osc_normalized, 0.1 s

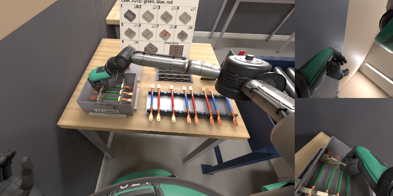R 499 124 49, 5 14 -99, 30 94 15, 0, tips 15 37 124, 17 56 126, 7 43 64, -10 41 58, -21 38 55. L 205 245 193, 65 -45 61, -16 -87 -46, 21, tips 15 -29 124, 21 -64 126, 4 -65 125, -12 -65 122, -28 -67 110. Base. Head -10 49. Camera 114 -13 481, 58 -11 -81, -17 -99 1

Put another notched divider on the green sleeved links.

[0.000, 0.000, 0.000, 0.000, 0.000, 0.000, 1.00, 0.000, 0.000, 0.000, -0.001, 0.014, 0.003, 0.000, 0.000, 0.000, 0.000, 0.000, 0.000, 0.000, 0.000, 0.000, 0.000, 0.000, 0.000, 0.000, 0.000, 0.000, 0.57, 0.000, 0.000, 0.000, 0.000, 0.000, 0.000, 0.000, 0.000, 0.000, 0.000, 0.000, 0.000, 0.000, 0.000, 0.000, 0.000, 0.000, 0.000, 0.000, 0.000]
